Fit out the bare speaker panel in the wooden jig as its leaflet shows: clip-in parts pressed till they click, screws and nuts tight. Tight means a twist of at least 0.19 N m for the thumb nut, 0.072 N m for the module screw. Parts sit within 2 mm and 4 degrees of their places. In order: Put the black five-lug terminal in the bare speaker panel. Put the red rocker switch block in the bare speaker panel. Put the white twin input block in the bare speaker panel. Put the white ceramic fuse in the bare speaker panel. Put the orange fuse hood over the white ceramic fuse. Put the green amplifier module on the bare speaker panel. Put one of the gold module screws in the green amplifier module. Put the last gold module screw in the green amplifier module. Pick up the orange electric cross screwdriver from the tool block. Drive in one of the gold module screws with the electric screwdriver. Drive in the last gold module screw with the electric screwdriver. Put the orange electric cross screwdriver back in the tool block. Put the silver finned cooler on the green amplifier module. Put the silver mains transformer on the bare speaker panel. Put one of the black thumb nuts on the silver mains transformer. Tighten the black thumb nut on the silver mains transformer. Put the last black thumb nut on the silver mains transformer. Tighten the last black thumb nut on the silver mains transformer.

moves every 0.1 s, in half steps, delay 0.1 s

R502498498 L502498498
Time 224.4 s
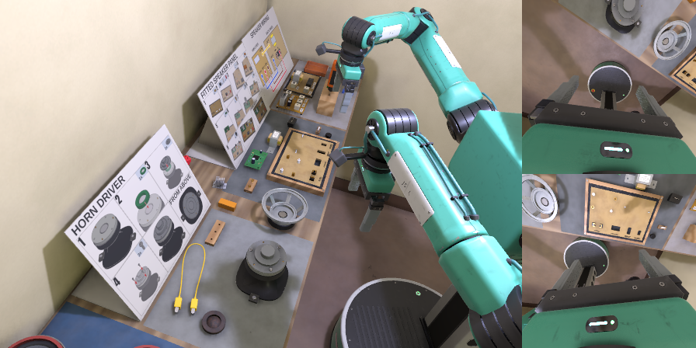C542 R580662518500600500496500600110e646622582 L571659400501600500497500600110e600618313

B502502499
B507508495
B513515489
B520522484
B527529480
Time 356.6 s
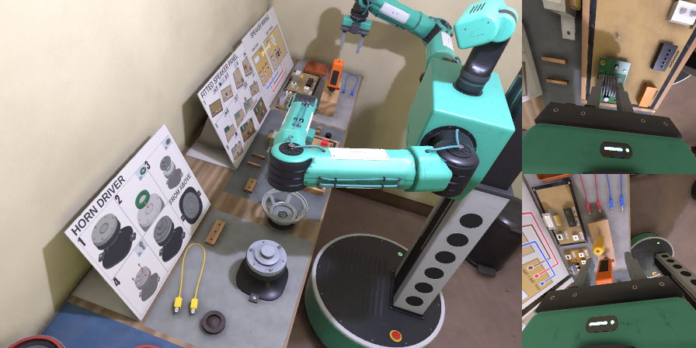C542 R613677643500600500596500472058e701652650 L553726518500600500595500467026e535657428

L502520498
L502518498
L502508498
L502500498500500500513
L502498498
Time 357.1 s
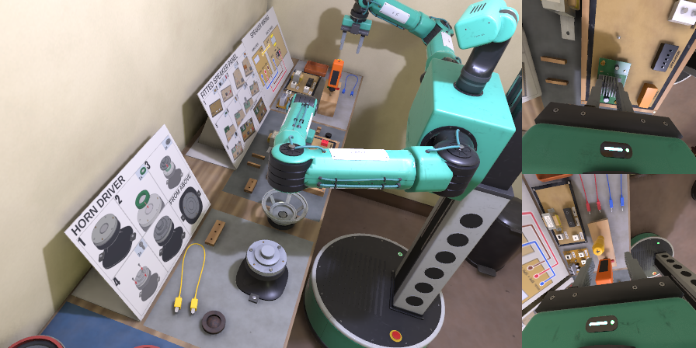C542 R613677643500600500596500472058e701652650 L553727518500600500594500467029e535657428

hold
hold
hold
hold
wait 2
L502472496
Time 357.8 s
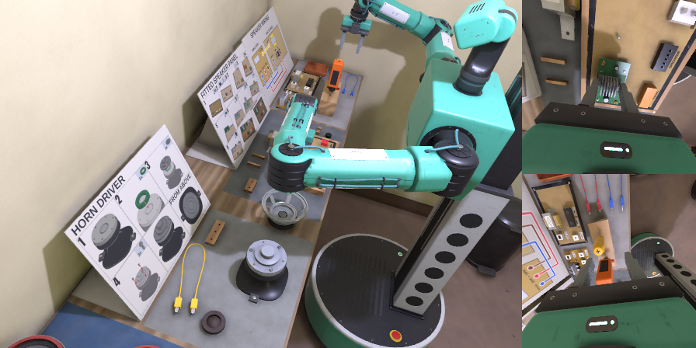C542 R613677643500600500596500472058e701652650 L553727518500600500594500467039e535657428

L500450500500494500500e498468504
L494464523500470500500
L486490545500442500536
L480502564500420500500
L476504572502408500500
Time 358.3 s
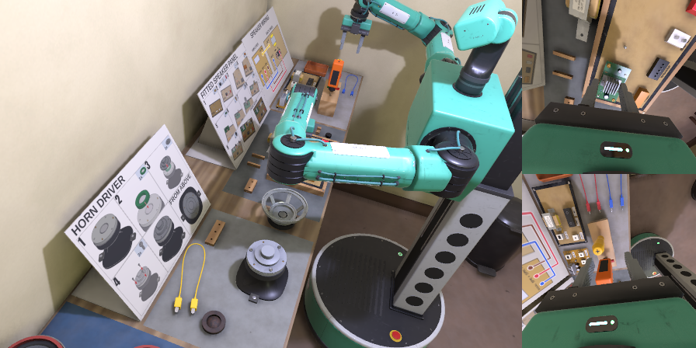C542 R613677643500600500596500472058e701653650 L551720525500600499600500497053e534654437

L476502574502402502500e504506570
Re500494500 L476502572502402502500e508504572
L476502574502404500500e510506571
L478502572502406500500
L483506558502422502500
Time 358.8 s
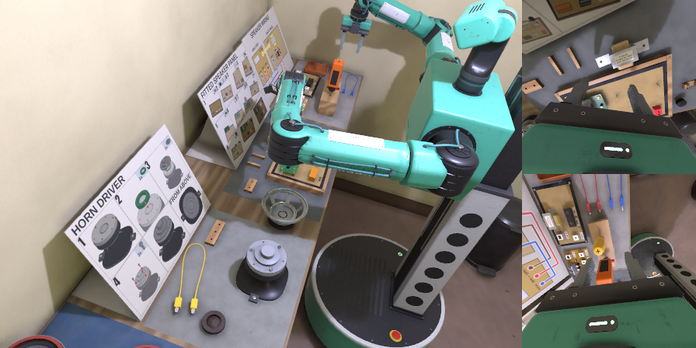C542 R613677643500600500596500472058e701653650 L545721544500600499569500572075e536655452

L488506541502444502500
L494506521502470500500
L499500506
hold
L500498498
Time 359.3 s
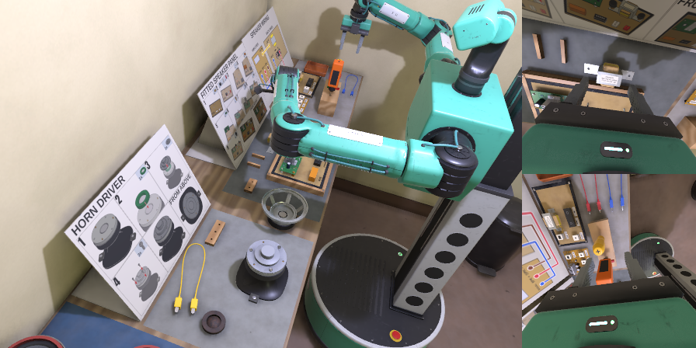C542 R613677643500600500596500472058e701653650 L542723554501600500531500595075e538658462

hold
hold
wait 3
L502518498500498500491
L502536498
L502542498
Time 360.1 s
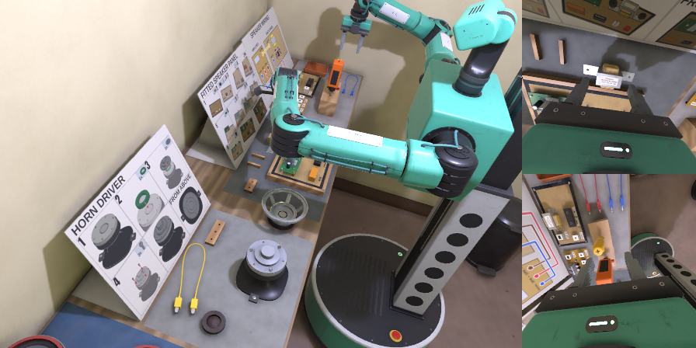C542 R613677643500600500596500472058e701653650 L542726555500600500531500595066e538659462

L502538498
L502534498
L502530498
L500518498
hold
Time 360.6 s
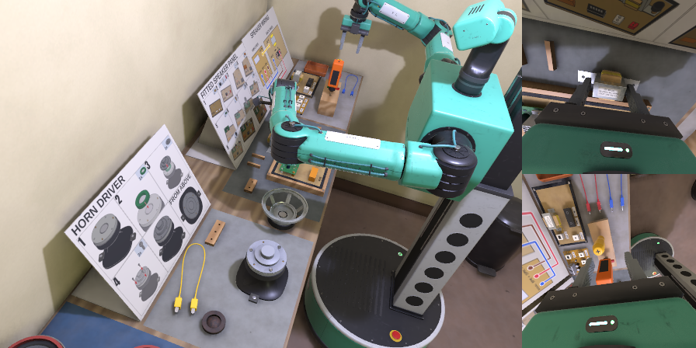C542 R613677643500600500596500472058e701653650 L542736554500600500531500595066e539665463

L502498498
L502498498500500502477
hold
L502498498
hold
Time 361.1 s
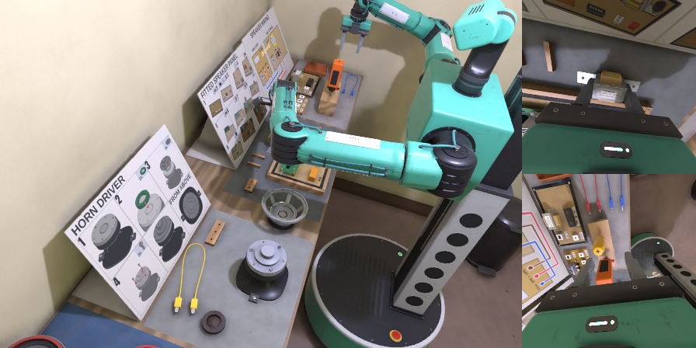C542 R613677643500600500596500472058e701653650 L541736555500600500531500595053e539665463

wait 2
L502486498
L502472498
L502446498e498470500
Re498498500 L506422495e496456498
L529416491e496458496
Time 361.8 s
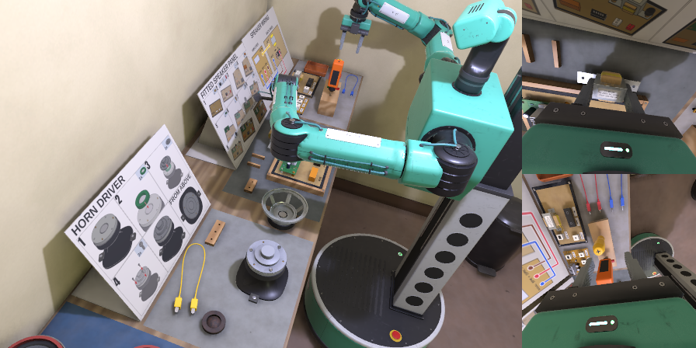C542 R613676643500600500596500472058e701653650 L542728555500600500531500595053e539662462

L557430485500502500500e495464492
Re496498500 L581462481e497480494
L592500476e500500500
L577524481
L551534485500502498500
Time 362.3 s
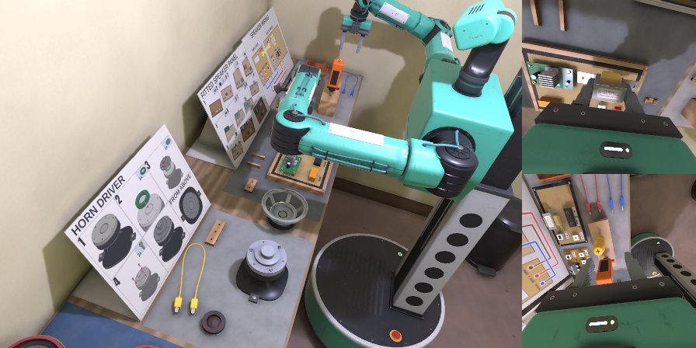C542 R613677643500600500596500472058e701653650 L561720550499600500532500595053e538656460

L526520494
L510506497
hold
hold
hold
hold
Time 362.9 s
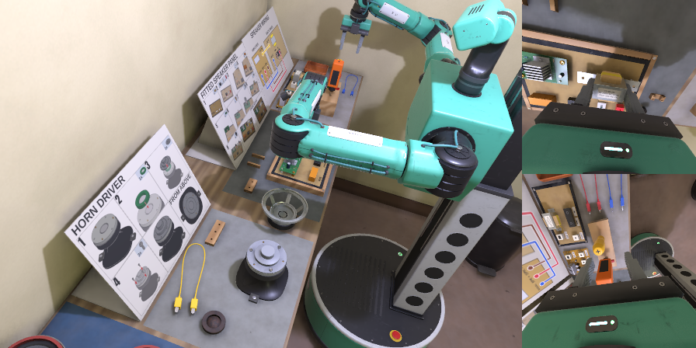C542 R613677643500600500596500472058e701653650 L564723549500600500532500595053e538658461

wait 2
L500500498
L500506498500498502500
L502512498
L502512498
L502512498
L502512498
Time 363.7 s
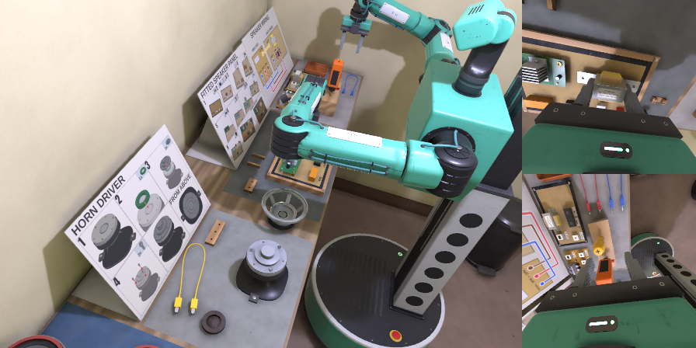C542 R613677643500600500596500472058e701653650 L564727549499600500532500595053e538660461

L502514498
L500512498
hold
hold
hold
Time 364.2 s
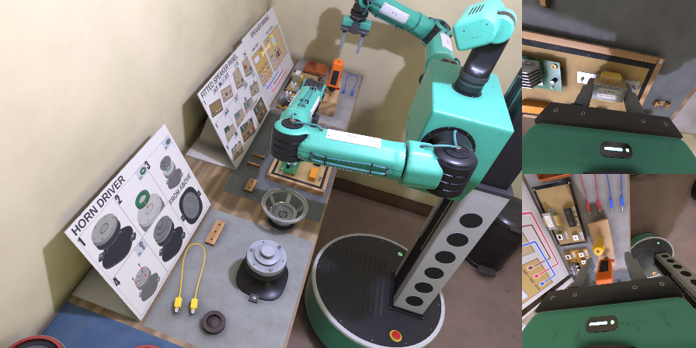C542 R613677643500600500596500472058e701653650 L564730549500600500532500595053e538662461

L502500498500500500510
hold
hold
hold
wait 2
L500476496
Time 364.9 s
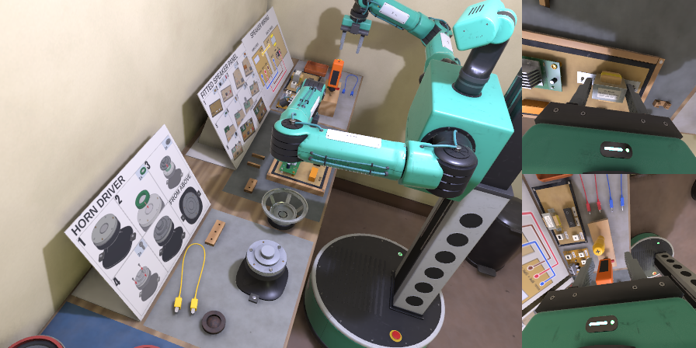C542 R613677643500600500596500472058e700653650 L564730549500600500532500595063e538662461

L502454496
L502446498
L504452500500502500500e501472506
L512470505500516500500e503482514
L525490514500534500483e506496522
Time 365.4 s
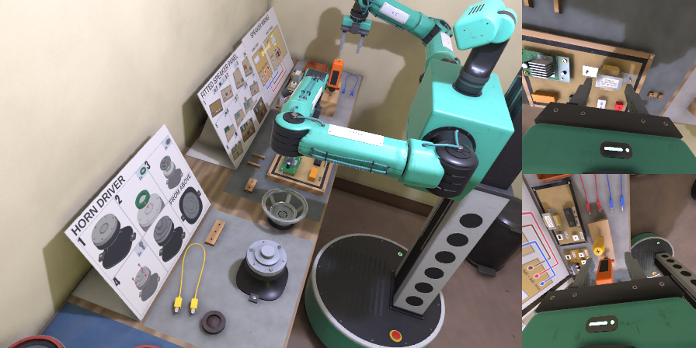C542 R613677643500600500596500472058e701653650 L565719550499600500534500594063e538657461

L542504522500558500500e511504537
L553506531500576500500e517500551
L559506535500584500500
L559506535500584500500
L559506535500584500500
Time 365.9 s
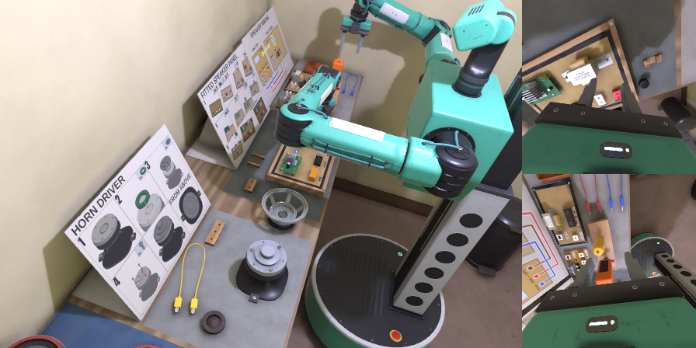C542 R613677643500600500596500472058e700653650 L577721558500600500583500556046e541656471

L559506535500584500500
L559508535500584500500e529502558
L557512533500582500500e529504552
L544520524500564500500e524508540
L529526515500544500500
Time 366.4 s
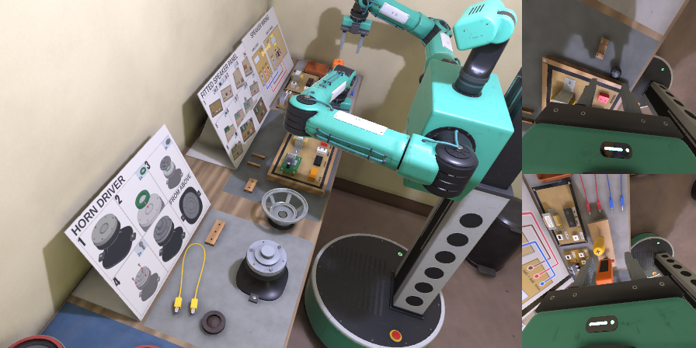C542 R613677643500600500596500472058e700653650 L593724568500600500598500482046e548658485

L515518507500522500500
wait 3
L502498498
hold
hold
L500516498500500500491
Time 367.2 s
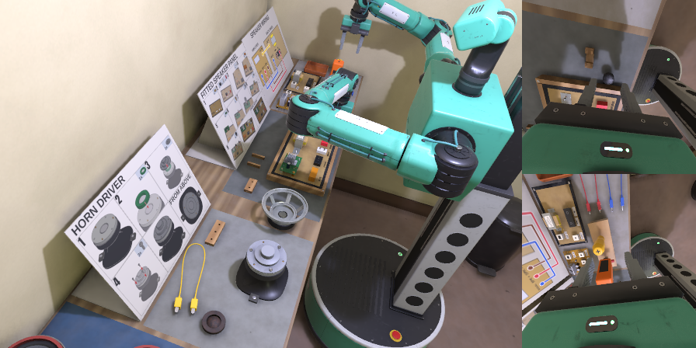C542 R613677643500600500596500472058e700653650 L596727569500600500595500468046e551659489

L500534500
L500538500
L500532498
L502518498
L502504498
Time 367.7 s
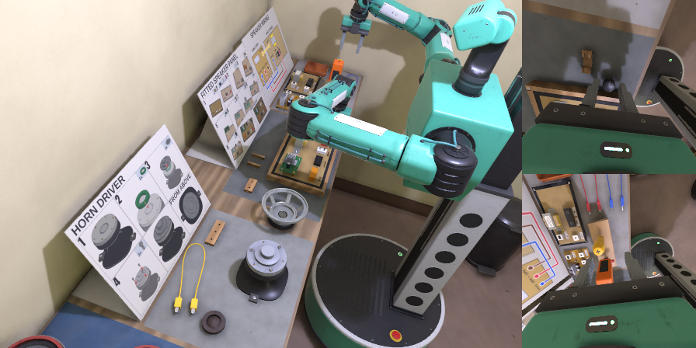C542 R613677643500600500596500472058e700653650 L595736569500600499595499468037e551664489

hold
L500498498502500500477
hold
hold
hold
